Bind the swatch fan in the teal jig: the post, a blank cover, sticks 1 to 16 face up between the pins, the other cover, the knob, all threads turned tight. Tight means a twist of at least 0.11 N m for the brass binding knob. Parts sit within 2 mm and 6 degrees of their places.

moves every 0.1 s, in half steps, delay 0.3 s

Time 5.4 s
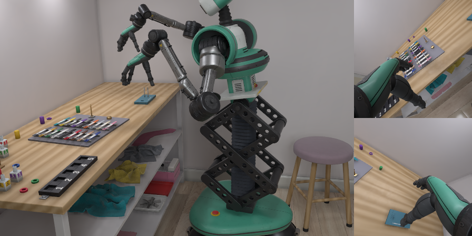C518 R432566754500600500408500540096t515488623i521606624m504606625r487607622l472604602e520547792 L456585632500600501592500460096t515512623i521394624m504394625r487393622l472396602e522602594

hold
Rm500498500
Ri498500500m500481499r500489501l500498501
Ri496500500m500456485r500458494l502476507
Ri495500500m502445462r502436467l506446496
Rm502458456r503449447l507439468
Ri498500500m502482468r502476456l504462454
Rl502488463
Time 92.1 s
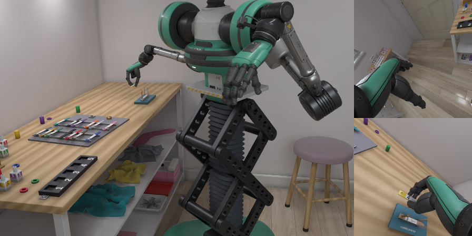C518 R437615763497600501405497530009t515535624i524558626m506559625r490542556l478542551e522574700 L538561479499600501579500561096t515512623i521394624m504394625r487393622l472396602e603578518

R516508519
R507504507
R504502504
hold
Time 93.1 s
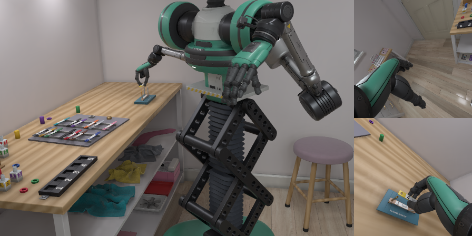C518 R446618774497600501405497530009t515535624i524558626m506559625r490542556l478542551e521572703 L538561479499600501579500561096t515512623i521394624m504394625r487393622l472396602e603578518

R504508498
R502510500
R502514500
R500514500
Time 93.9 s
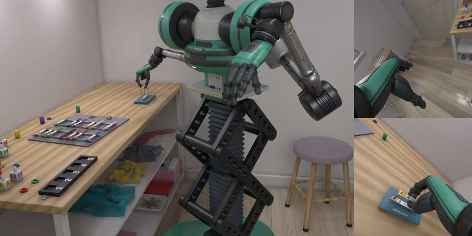C518 R447621774497600501404497527009t515535624i524558626m506559625r490542556l478542551e521572702 L538561479499600501579500561096t515512623i521394624m504394625r487393622l472396602e603578518

R500506500
hold
R500500500
hold
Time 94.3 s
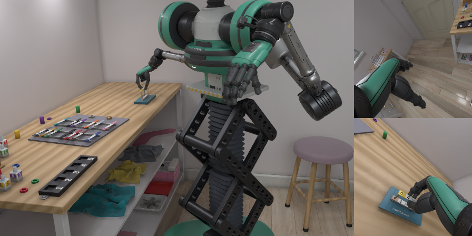C518 R447623774497600501404496527009t515535624i524558626m506559625r490542556l478542551e520573702 L538561479499600501579500561096t515512623i521394624m504394625r487393622l472396602e603578518

hold
R500502500
R500504500
R500506500
R500506500
R500504500
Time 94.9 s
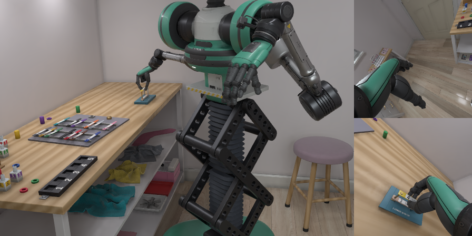C518 R447624774497600501404497527009t515535624i524558626m506559625r490542556l478542551e520573702 L538561479499600501579500561096t515512623i521394624m504394625r487393622l472396602e603578518

R498504500
R498504500t502518494i498489496m500492497
R500504500
hold
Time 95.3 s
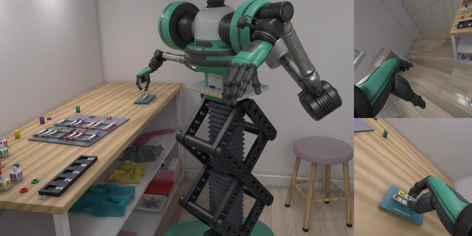C518 R447625774497600501404497527009t515535624i524558626m506559625r490542556l478542551e520573702 L538561479499600501579500561096t515512623i521394624m504394625r487393622l472396602e603578518

hold
hold
R500504500502500500500
R500510498504500500500
R500518498508500497500
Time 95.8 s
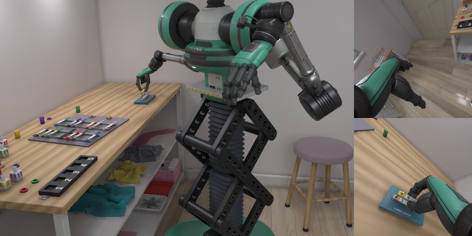C518 R447626774497600501404497527009t515535625i524558626m507559626r490542556l478542551e520574702 L538561479499600501579500561096t515512623i521394624m504394625r487393622l472396602e603578518

R500522498512500497500
R500526498512500497500
R500524498512500497500
R500518498510500497500
